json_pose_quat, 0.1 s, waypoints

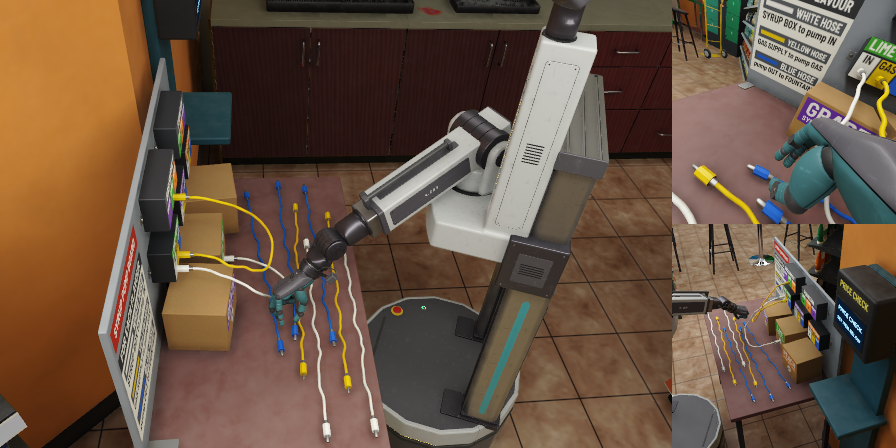R 422 465 840, -12 29 -95, 88 48 4, 23, tips 15 29 122, 24 67 123, 6 67 123, -8 32 78, -18 32 70. Base. Camera 82 1433 2095, 17 -73 -66, -96 -29 6
{"arm": {"position": [0.422, 0.465, 0.840], "rotation": [0.127, -0.499, -0.851, -0.099], "gripper": 0.023, "thumb": [0.015, 0.029, 0.122], "index": [0.024, 0.067, 0.123], "middle": [0.006, 0.067, 0.123], "ring": [-0.008, 0.032, 0.078], "little": [-0.018, 0.032, 0.070]}, "base": [0.000, 0.000, 0.000]}

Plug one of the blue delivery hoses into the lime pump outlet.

{"arm": {"position": [0.445, 0.461, 0.821], "rotation": [0.099, -0.492, -0.855, -0.129], "middle": [0.006, 0.066, 0.123], "ring": [-0.008, 0.031, 0.077], "little": [-0.018, 0.032, 0.071]}}
